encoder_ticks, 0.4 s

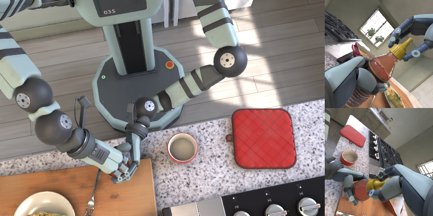R joints 141 21 38 87 17 -35 -54, 571 -85 1124, -1 0 -100, 63 78 0, 28, tips 13 15 105, 19 55 106, 3 57 106, -10 50 103. L joints 78 15 64 94 -51 45 -21, 576 -110 1047, 40 -91 12, -92 -40 1, 41, tips 12 -17 103, 18 -75 106, 3 -65 105, -11 -68 102. Torso joints 742. Camera 736 15 1923, -32 5 -95, 19 98 -2
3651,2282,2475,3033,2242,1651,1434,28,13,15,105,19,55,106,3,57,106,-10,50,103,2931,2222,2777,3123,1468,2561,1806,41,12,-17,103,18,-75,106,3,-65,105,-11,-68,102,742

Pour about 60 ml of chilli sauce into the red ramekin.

3492,2213,2454,2707,2000,1171,1087,13,14,41,97,17,39,101,4,46,102,-10,49,103,2933,2225,2778,3126,1471,2562,1807,25,17,-49,93,18,-61,105,4,-54,101,-11,-66,102,742
